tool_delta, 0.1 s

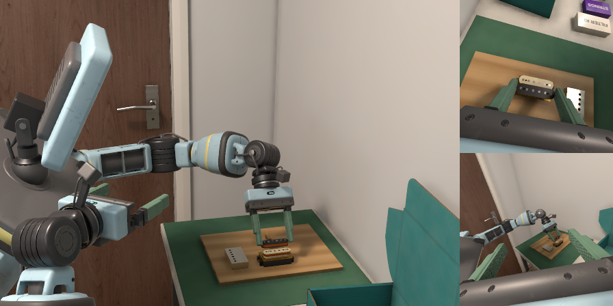R -161 420 920, 43 7 90, 90 -3 -43, 110. L 113 685 1262, 14 80 -59, -97 -1 -24, 66. Camera 1552, 0 35 94, 100 -1 0

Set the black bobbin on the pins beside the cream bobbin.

R500500500 L497500503500500500494
